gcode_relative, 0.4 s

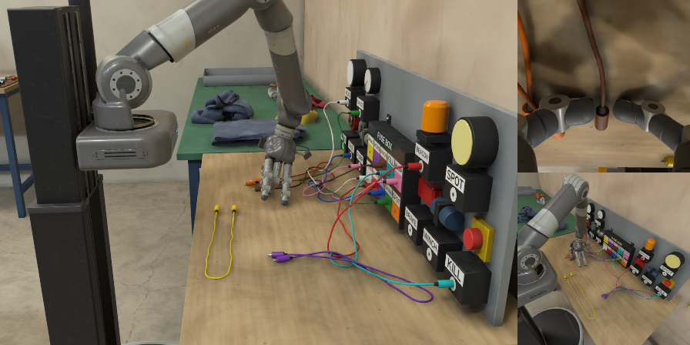R 410 258 5, -32 -8 -95, 10 -99 5, 15, tips 0 -20 157, 30 125 157, 0 19 160, -30 125 157. Base. Camera 294 -1254 573, 6 95 -32, 100 -7 -1

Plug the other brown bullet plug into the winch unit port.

G91 G1 X0.0 Y0.0 Z0.0 A0.0 B0.0 C0.0 S4.1
M100 (thumb) 0.0 5.2 -0.5
M100 (middle) 0.0 -8.0 0.0
